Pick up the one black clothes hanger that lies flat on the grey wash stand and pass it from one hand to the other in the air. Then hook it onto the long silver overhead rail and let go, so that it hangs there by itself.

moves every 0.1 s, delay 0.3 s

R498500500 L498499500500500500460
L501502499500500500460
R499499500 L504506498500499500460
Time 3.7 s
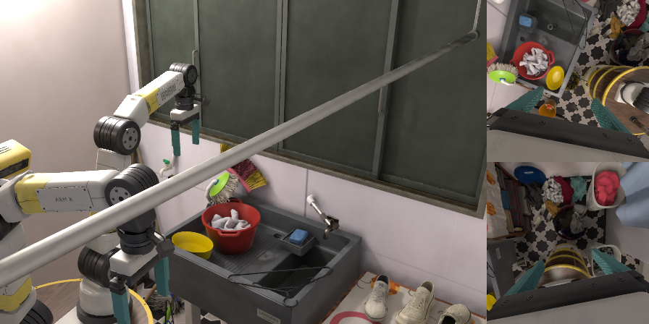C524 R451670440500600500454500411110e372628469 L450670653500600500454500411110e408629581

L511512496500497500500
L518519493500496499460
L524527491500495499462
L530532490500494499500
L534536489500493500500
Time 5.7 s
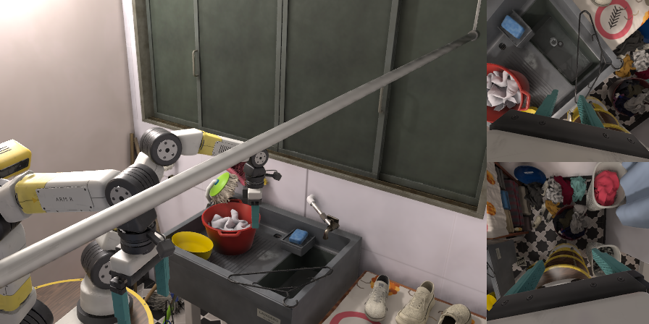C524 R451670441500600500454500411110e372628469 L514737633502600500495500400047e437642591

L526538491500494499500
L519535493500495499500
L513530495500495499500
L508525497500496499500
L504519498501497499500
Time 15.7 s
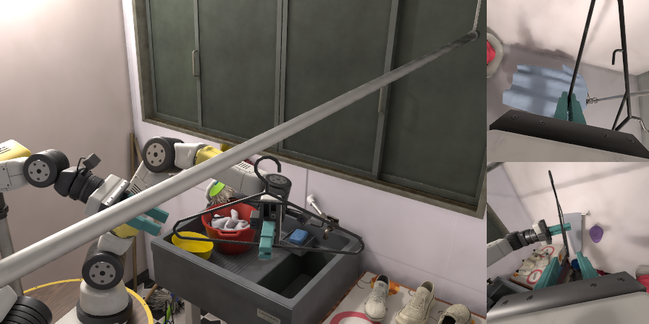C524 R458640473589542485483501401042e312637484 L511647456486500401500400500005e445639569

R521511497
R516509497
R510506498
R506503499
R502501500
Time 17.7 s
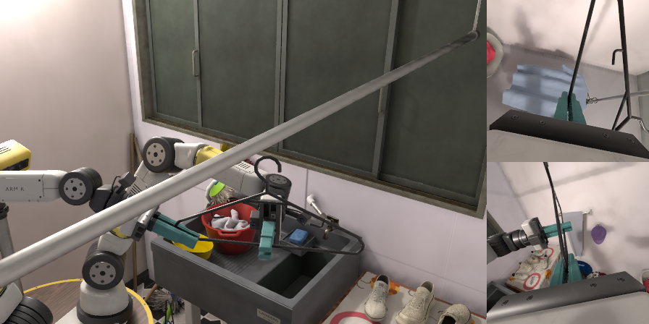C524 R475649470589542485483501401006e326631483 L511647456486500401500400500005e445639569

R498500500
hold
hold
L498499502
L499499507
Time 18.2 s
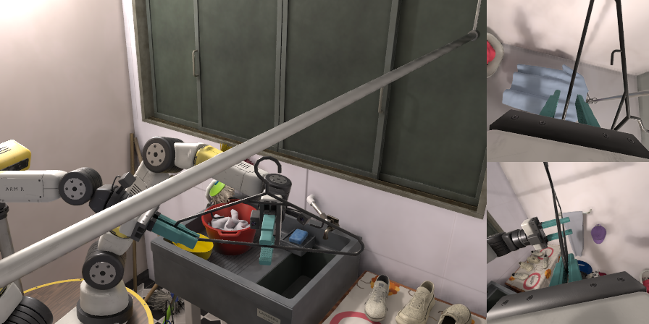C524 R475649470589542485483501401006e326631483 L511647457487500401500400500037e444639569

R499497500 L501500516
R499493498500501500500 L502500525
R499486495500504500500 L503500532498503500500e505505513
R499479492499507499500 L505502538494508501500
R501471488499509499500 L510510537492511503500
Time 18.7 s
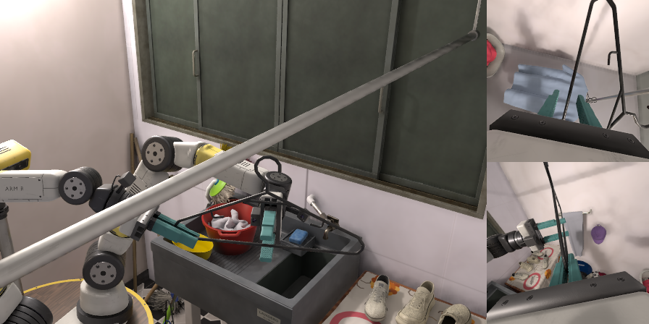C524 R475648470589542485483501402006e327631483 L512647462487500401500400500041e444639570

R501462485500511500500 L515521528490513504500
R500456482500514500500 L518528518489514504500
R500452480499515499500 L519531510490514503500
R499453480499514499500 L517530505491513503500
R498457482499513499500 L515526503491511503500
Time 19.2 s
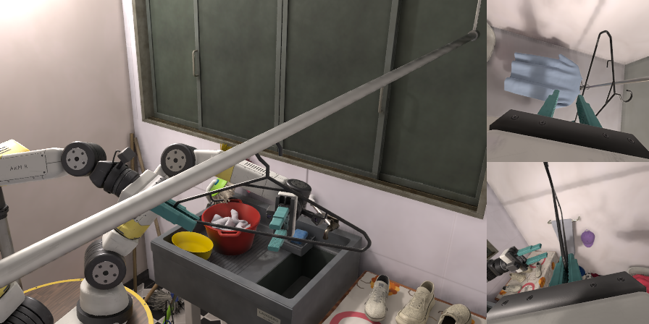C524 R476635465586543472469501405006e332629486 L517652478473489405505401511041e455648578

R498464485499511499500 L512521503493509503500
R498471488499509499500 L510517502495507502500
R498479491499507499500 L506512502496505501500
R498486494500504500500 L503508501497504501500
R498492497500502500500 L501504500
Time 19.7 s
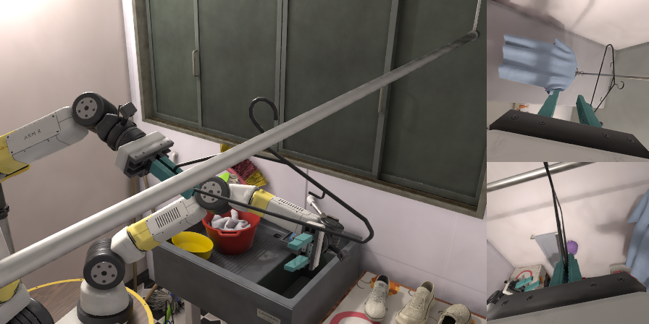C524 R476611455576542451446500416006e347626483 L527667482453471417515404525041e478674574

hold
L498499500
hold
hold
hold
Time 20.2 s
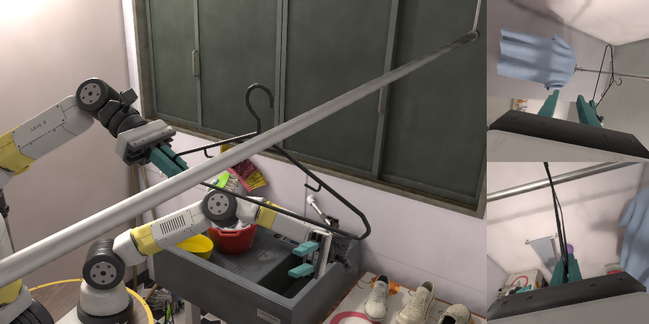C524 R476605452572542445440500420006e354625480 L530672482449466421518406528041e483683570

R498499499
L498498499
hold
hold
L498499499
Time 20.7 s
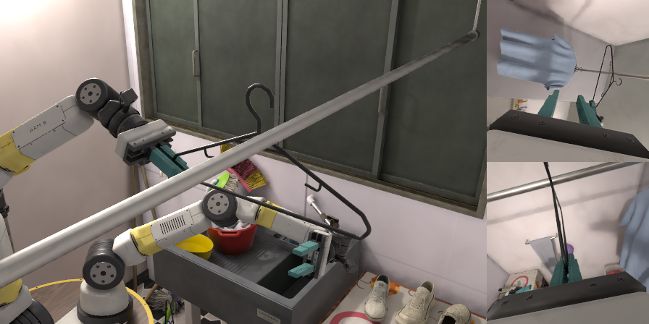C524 R476604452572542445440500420006e354625480 L530672483449466421518406528041e483683570

hold
hold
R500499498
R502499497
R505499495500500499500
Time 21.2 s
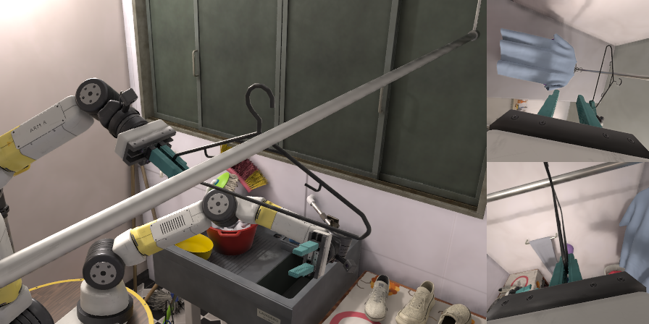C524 R476605452572542445440500420006e354625480 L530671482449466421518406528041e483683570

R507499493
R508502492499501499500
R508505492
R507507493
R505508493
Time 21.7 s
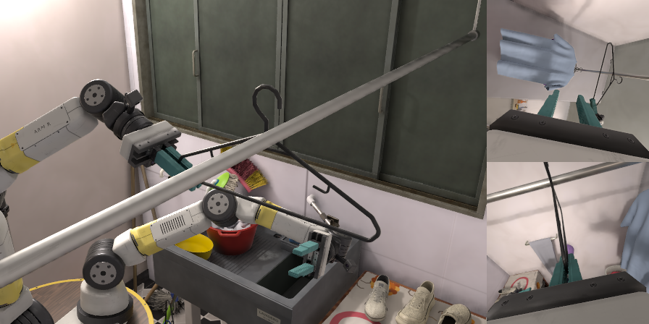C524 R480605449573542445440500420006e357626478 L530671482449466421518406528041e483683570

R505509493
R506509494
R505510494
R503510495
R501509497
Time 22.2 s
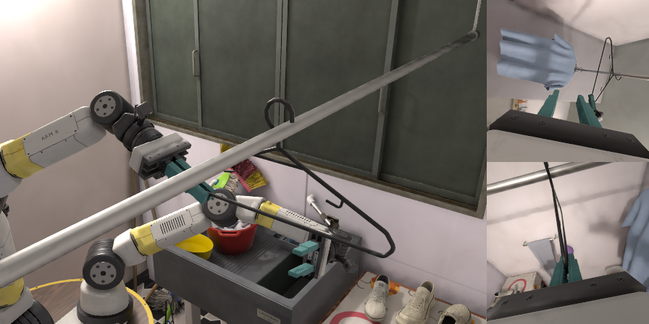C524 R485609446572541445439500421006e359626477 L530671482449466421518406528041e483682570

R499508499
R498505500
R498503500
hold
hold
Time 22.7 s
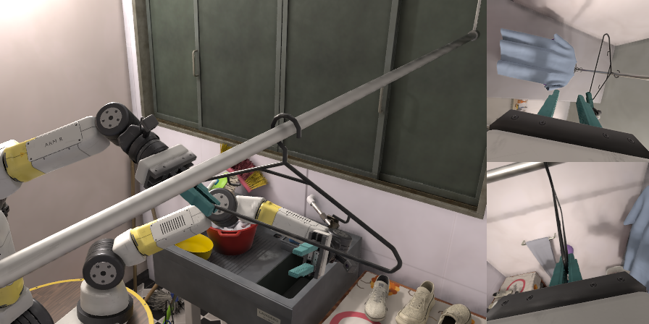C524 R487615444572541444439500421006e358626477 L530671482449466421518406528041e483682570

hold
hold
hold
R498499499
hold
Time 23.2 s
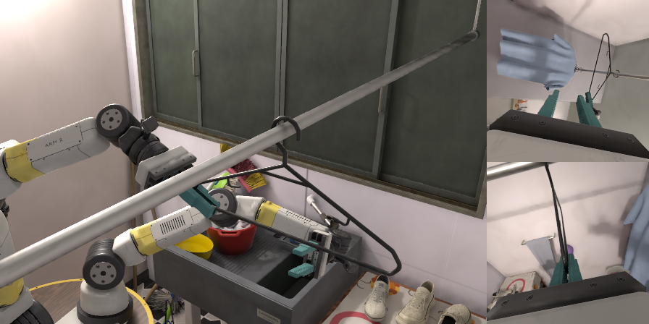C524 R487615444572541445439500421006e358626478 L530671482449466421518406528041e483682570

hold
hold
R497499499501500500540
hold
R498500500
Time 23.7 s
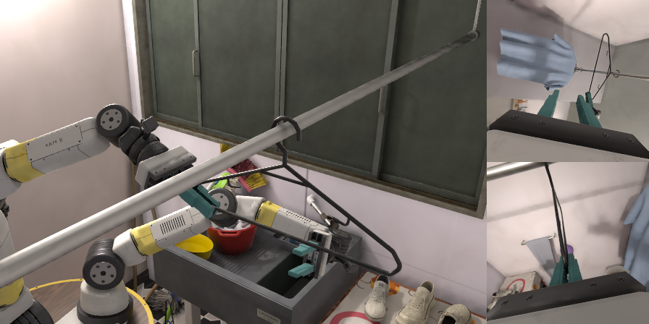C524 R487615444572541445439500421006e358626478 L530671482449466421518406528041e483682570

hold
hold
hold
hold
R498499499
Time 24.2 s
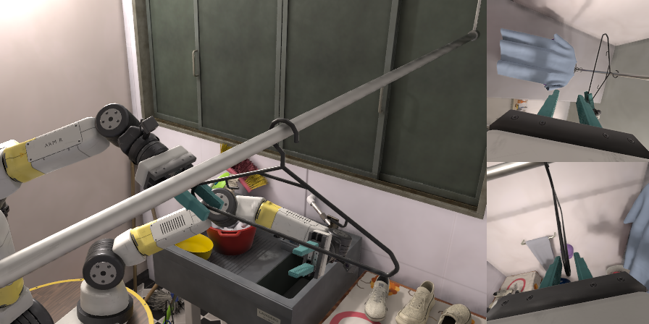C524 R487615444572542445439500421040e358626477 L530671482449466421518406528041e483682570

R496499501
R493500503
R487499508
R481499513
R474499518
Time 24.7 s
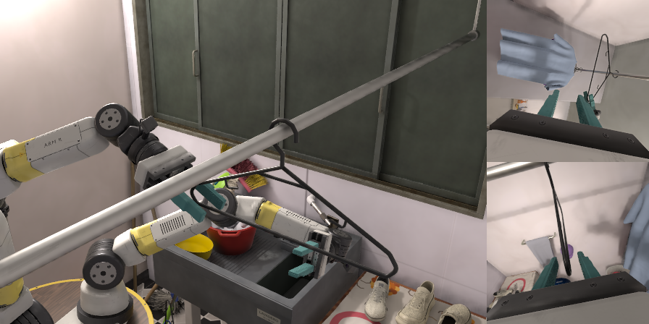C524 R486615445572542445439500421046e357626478 L530671482449466421518406528041e483682570

R468499522
R467499524
R470500522500500500500
R475501517
R479500513
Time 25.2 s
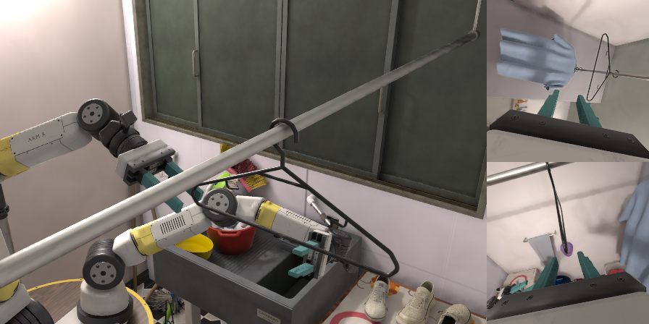C524 R473615454572541445439500421046e346626484 L530671482449466421518406528041e483683570

R484500510
R489499507
R494499503
R496499501
hold
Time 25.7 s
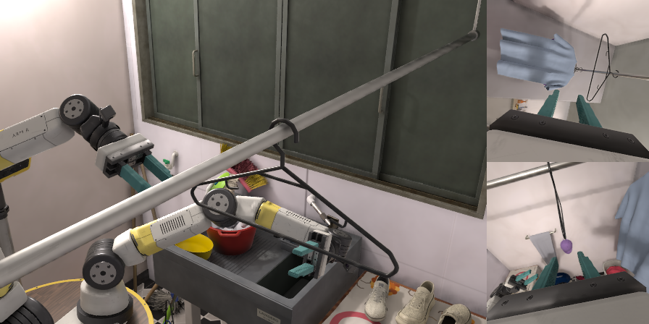C524 R462615462572541445439500421046e335628491 L530671482449466421518406528041e483683570

hold
hold
hold
hold
hold
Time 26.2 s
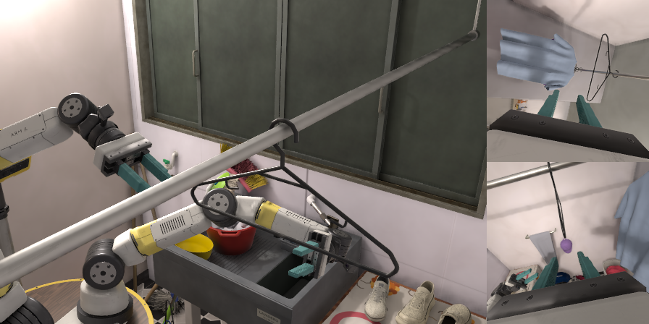C524 R462615463572541445439500421046e335628491 L530671482449466421518406528041e483683570

hold
hold
hold
hold
hold
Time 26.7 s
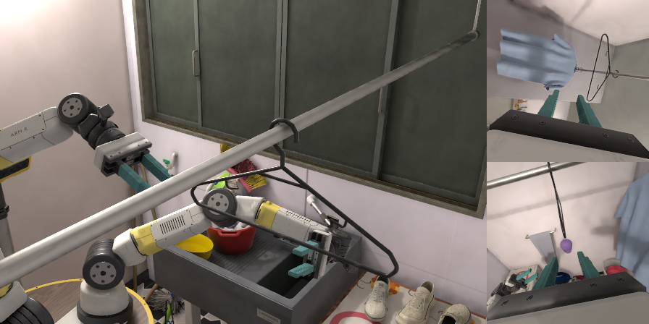C524 R462615463572542445439500421046e335628491 L530671482449466421518406528041e483683570

hold
hold
hold
hold
hold
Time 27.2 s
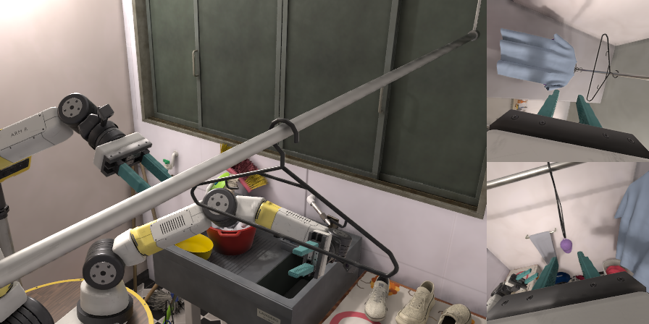C524 R462615463572541445439500421046e335628491 L530671482449466421518406528041e483683570

hold
hold
hold
hold
hold
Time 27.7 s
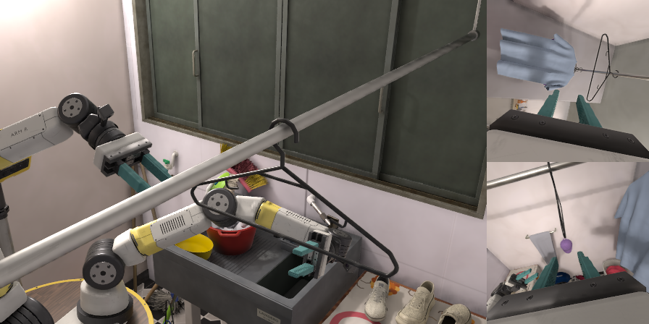C524 R462615463572541445439500421046e335628491 L530671482449466421518406528041e483683570

done
